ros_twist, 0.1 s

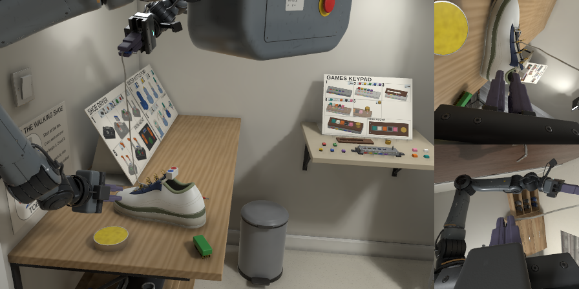R 377 98 492, -43 84 -34, 22 -27 -94, 5. L 290 198 156, 30 -84 -45, 32 -35 88, 12. Base. Camera -542 642 648, 68 -64 -36, -68 -73 3

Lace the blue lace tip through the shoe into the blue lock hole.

right_twist: {linear: {x: -0.003, y: -0.002, z: 0.011}, angular: {x: 0.00, y: 0.00, z: 0.00}}
right_gripper: {position: 0.002}
left_twist: {linear: {x: 0.000, y: 0.000, z: 0.000}, angular: {x: 0.00, y: 0.00, z: 0.00}}
left_gripper: {position: 0.012}
cmd_vel: {linear: {x: 0.000, y: 0.000}, angular: {z: 0.00}}
